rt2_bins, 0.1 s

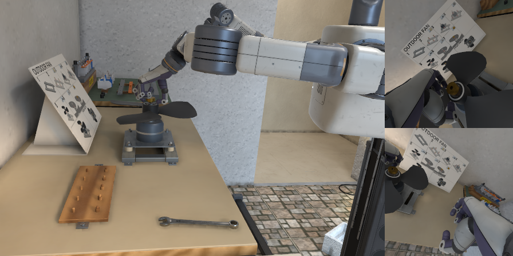R 545 -315 256, 0 0 -100, 100 6 0, 24, tips 16 20 106, 16 73 108, 6 44 74, -10 40 66, -22 39 60. L 628 -46 156, 4 0 -100, -100 0 -4, 21, tips 16 -22 106, 17 -72 107, 6 -44 74, -10 -40 66, -21 -39 59. Base. Camera 358 954 414, 12 -94 -31, -99 -15 6

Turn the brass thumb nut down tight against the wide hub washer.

0 128 128 128 128 128 128 192 128 128 128 128 128 128 128 128 128 128 128 128 128 128 128 131 125 128 128 128 128 200 128 128 128 128 128 128 128 128 128 128 128 128 128 128 128 128 128 128
